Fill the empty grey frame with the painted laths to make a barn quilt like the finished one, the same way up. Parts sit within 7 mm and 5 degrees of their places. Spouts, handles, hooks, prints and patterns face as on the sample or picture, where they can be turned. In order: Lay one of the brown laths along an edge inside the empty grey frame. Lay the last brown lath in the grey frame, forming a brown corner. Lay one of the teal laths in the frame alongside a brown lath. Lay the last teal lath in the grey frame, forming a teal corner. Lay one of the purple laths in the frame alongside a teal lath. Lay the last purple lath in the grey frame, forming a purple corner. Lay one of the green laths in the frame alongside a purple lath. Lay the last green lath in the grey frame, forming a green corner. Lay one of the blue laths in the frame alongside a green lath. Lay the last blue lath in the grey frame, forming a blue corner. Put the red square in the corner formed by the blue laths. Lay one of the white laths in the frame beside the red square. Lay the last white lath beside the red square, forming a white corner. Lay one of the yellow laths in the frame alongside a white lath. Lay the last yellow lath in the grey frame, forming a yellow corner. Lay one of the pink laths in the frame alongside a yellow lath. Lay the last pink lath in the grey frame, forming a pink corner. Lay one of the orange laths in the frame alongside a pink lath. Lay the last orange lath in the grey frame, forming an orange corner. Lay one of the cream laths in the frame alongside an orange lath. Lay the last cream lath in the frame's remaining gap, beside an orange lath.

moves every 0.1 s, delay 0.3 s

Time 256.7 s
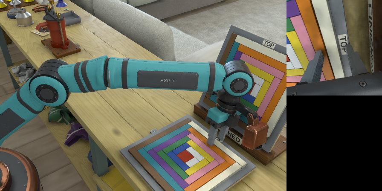C536 R557675421486599490580517558042

R498485500
R496473501502500497500
R494464502504500494500
R487453503506500491500
R480448505506500491500
R473447506505500492500
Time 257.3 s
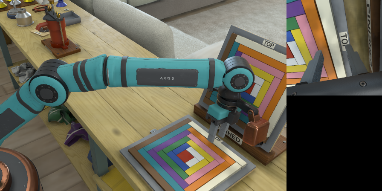C536 R557670421487599492580515558042

R468451506504500494500
R466458505
R467466504
R473477503
R481486503
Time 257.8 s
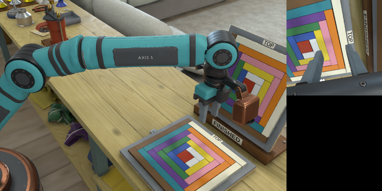C536 R547649423499600499581501559042

R489493501
R495496501
hold
hold
hold
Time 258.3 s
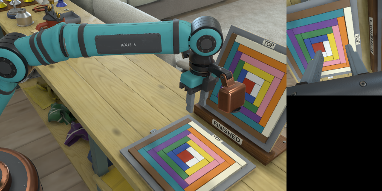C536 R538641424499600500581501559042

hold
hold
hold
hold
hold
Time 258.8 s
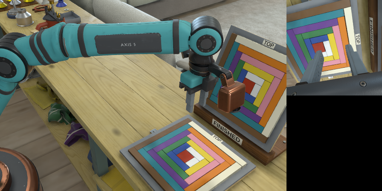C536 R538641424499600500581501559042

hold
hold
hold
hold
hold
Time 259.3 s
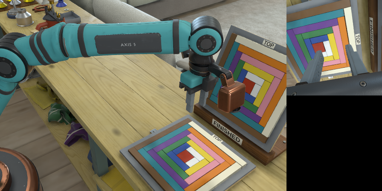C536 R538641424499600500581501559042

done
